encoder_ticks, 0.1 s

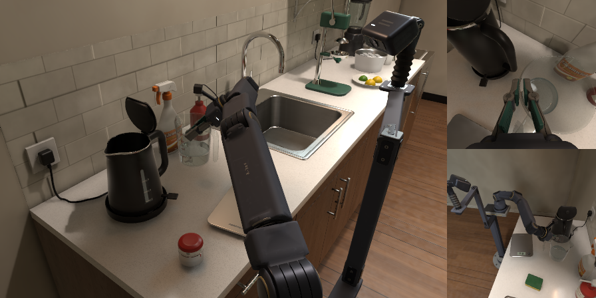R joints 37 63 -40 43 82 90 -105, 626 -355 172, 60 42 -68, 60 -79 5, 7. Camera -22 355 684, 51 -69 -51, -80 -60 1
2467,2769,1598,2535,2980,3072,857,7

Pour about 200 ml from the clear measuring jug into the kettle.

2428,2714,1588,2650,2980,3034,831,0
